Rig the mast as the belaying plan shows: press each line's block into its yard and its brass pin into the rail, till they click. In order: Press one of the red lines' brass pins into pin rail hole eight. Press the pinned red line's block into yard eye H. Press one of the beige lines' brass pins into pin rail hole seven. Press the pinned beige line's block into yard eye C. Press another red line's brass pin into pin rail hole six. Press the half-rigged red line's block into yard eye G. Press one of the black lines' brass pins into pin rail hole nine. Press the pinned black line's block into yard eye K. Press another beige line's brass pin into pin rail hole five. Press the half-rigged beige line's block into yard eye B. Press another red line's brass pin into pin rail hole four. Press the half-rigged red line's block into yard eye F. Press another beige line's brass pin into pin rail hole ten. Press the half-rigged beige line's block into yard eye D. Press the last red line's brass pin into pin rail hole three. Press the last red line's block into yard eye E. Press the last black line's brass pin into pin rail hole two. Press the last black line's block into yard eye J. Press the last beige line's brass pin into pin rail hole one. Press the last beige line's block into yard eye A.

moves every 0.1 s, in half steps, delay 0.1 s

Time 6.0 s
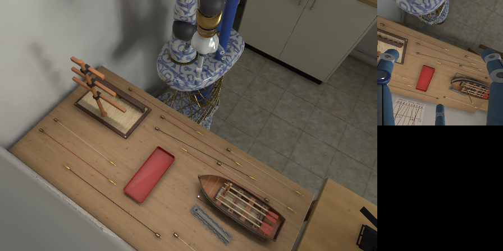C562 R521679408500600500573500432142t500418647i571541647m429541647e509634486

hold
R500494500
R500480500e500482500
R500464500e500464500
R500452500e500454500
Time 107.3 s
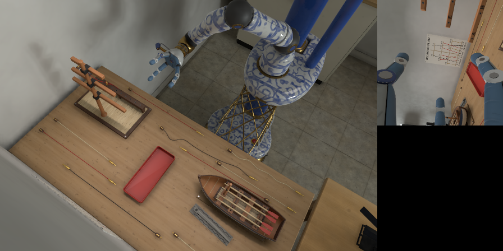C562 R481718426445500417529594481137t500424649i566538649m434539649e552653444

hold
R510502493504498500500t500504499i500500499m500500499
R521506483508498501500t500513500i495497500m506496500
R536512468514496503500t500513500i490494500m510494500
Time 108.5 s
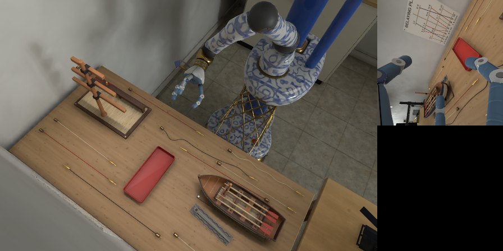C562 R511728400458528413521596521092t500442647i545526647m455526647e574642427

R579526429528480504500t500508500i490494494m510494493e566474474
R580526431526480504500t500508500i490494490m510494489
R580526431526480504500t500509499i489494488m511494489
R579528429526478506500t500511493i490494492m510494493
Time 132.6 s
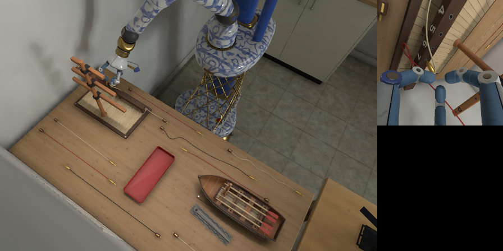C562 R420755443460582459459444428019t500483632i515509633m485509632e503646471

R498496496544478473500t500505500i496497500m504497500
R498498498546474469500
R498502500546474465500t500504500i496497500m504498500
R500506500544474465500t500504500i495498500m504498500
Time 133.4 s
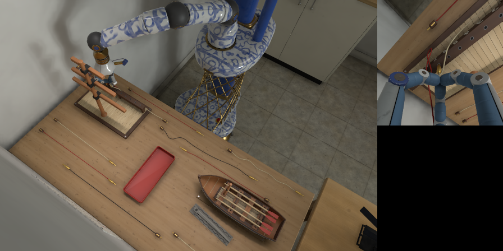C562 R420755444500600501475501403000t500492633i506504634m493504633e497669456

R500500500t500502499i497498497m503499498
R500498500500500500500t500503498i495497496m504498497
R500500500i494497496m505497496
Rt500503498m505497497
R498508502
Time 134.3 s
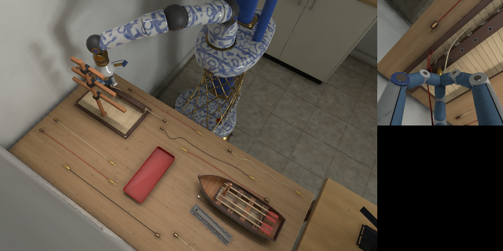C562 R420759444500600502476502403000t500493633i506503634m493504634e497671455

R500522502t500505497i492496495m507496495
R500526502t500513490i482490484m518490484
R500528502t500520483i474486472m526486472e498516494
R500530502t500521482i473485469m526485470e499518492
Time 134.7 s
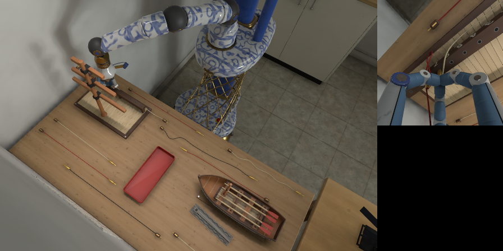C562 R420762444499600501476501403000t500494631i505503632m495503632e496672455

R500532500
R500532500500500498500i473484471m526485472
Ri474484472
Rt500520484
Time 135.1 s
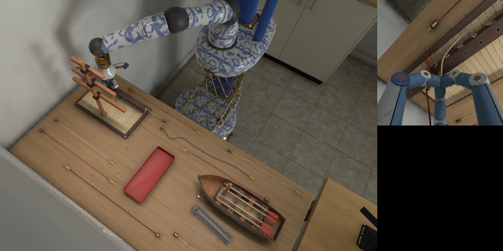C562 R420762444499600501476500403000t500495630i505503630m495503631e496673455

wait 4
R500530500t500518485i475485475m524486475
R500526500t500509493i485491487m514492487
R500518500t500497500i500500499m500500499
R500508500t500492502i507504502m493504502
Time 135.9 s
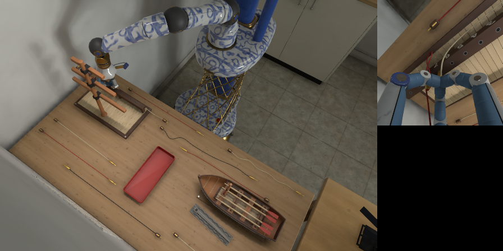C562 R420763444499600501476501403000t500493630i505503630m494503630e496673455

R500494502t500491503i508505503m492505503
R500476502t500492504i508505504m492505504
R500464502t500497502i504502502
R504458506i501500501m500501501
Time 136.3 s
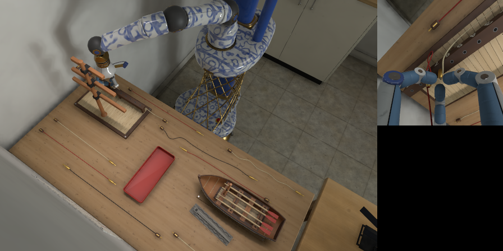C562 R420759444500600501476501403015t500485633i513508633m486508633e497670455

R511458515t500501500m501500500
R520462529
R531466546i499500500
R538470558e533448508
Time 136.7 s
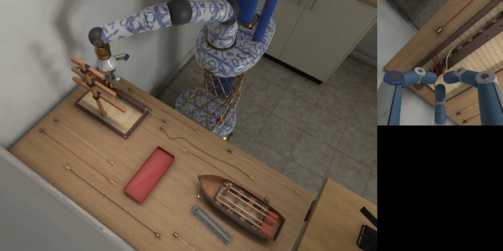C562 R424751450500600501476501403014t500486633i513507633m487508633e501661457

R540474561
R536480554
R527486540
R518492527
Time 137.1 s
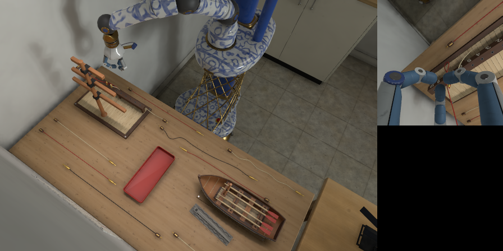C562 R432746461499600501476500403013t500486633i512507633m487508633e507652460

R509498513
hold
R500500500
hold
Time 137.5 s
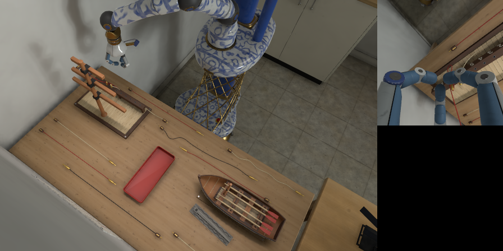C562 R433746463500600501476501403013t500486633i512507633m487508633e508651460

hold
Rt500492506i507504506m494503506
Rt500472515i525514515m476514515
Rt500448515i544525515m456525515
Rt500450507i545526507m455526507
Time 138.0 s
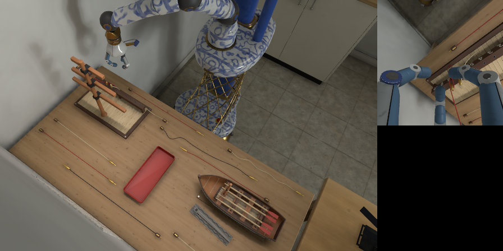C562 R433746463500600501476501403068t500457648i535521648m464521648e508651460

Rt500462498i536520498m465520498
Ri519511496
hold
hold
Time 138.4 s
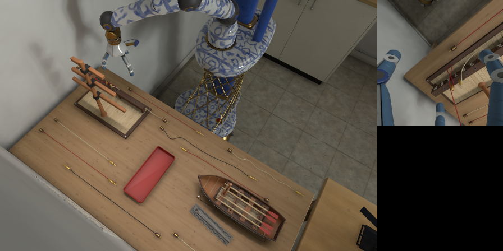C562 R433746463500600501476501403142t500419647i570540647m431540647e508651460

Rt500499500i501501500
hold
Rt500505500i497498500m503498500
R502498500500502500500t500513500i491495500m508495500
R506498498500506498500t500512500i490494500m511494500
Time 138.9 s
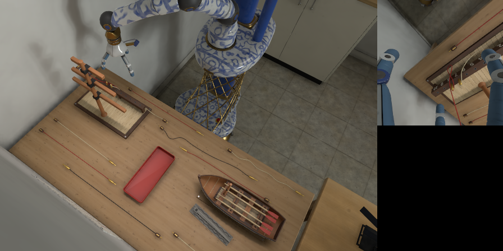C562 R433746463500600501476501403141t500422647i568540647m432539647e508651460

R514498495498510498500t500509500i490494500m510494500
R518498495498514496500t500506500i490494500m510494500
R524494492498518494500t500505500i490494500m510494500
R528494492498520494500t500505500i490494500m510494500
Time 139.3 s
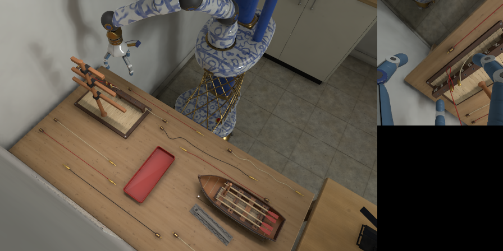C562 R436745462502600500468501405112t500435647i555532647m445531647e510649460

R530494492496522494500t500506500i490494500m510494500
R529494490496522494500t500507500i490494500m510494500
R527496490497522492500t500508500i490494500m510494500
R528496492497522492500t500509500i490494500m510494500e513498491
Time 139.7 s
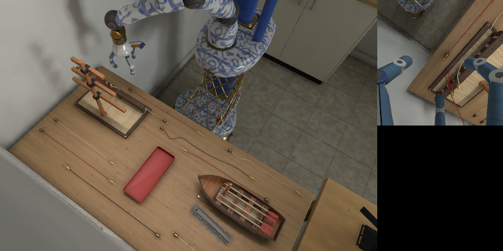C562 R442744460506600497453500412088t500442647i543525647m458524647e513647460

R528494492497522492500t500509500i490494500m511494500
R529494490497520492500t500508500i489494500m511494500
R530494492499520492500t500510500i489494500m511494500
R530496492499522492500t500512500i489494500m511494500
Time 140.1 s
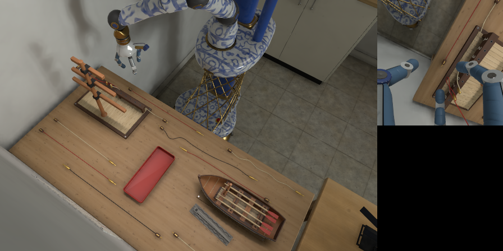C562 R448743458510599494440501420062t500453647i531518647m470517647e516646459

R530496492499522492500t500512500i489494500m510494500
R527494490497522492500t500513500i495497500m505497500
R527494490499522492500t500513500i496497500m504498500
R528494492499520492500t500507499i498499499m502499499
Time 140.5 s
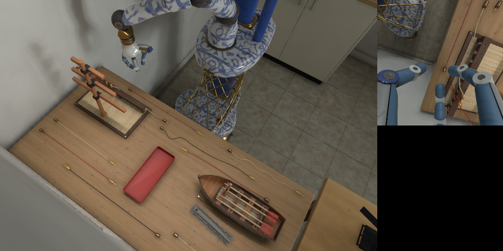C562 R454742456514599491428504431036t500469647i520512647m480511647e519644458

R530496492499520492500t500508496i486492494m513492494
R530496492499522490500t500503500i499500500m501500500
R527496488499522490500t500504499i496498498m504498498
R523498486499520492500t500513495i487492492m513493492
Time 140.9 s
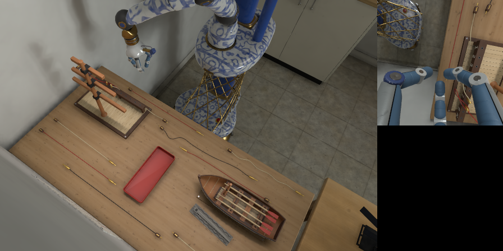C562 R461741454518598488418509443020t500478645i514508645m486508645e522642458

R521504487501520492500t500501501i504502502m496502502
R517508485501520490500t500502500i498499500m501499500e503510486
R513510483501518490500t500494504i510506505m490506505
R507510484500516494500
